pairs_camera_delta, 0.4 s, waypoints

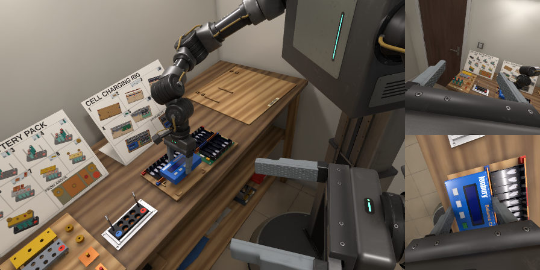R -82 106 948, -5 87 49, -75 -36 56, 78. L 60 76 301, -93 -9 36, 34 -58 74, 110. Base. Camera 759, -10 -77 -63

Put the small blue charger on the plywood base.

R: position x=+1 y=+8 z=+4 rotation rx=-0.1 ry=-0.1 rz=+0.0 grip=-10 | L: position x=+0 y=+0 z=+0 | base forward=+0 left=+0 turn_left=+0.0
